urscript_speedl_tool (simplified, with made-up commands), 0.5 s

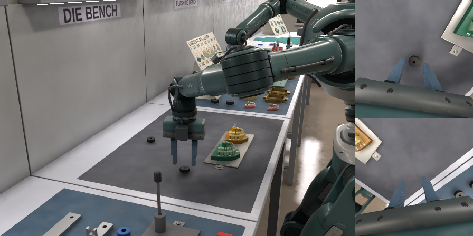R 211 379 1391, 0 100 0, -61 0 79, 36. L 16 456 957, 0 100 0, 98 0 -20, 42. Base. Camera 1355, 0 33 95, 100 1 0

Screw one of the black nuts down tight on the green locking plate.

right: speedl(in_tool([0.000, 0.000, 0.000, 0.00, 0.00, 0.00]), a=5)
right: rq_move(172)
left: speedl(in_tool([-0.001, 0.001, 0.039, 0.00, 0.00, -0.02]), a=5)
left: rq_move(157)
set_base([0.000, 0.000, 0.000])
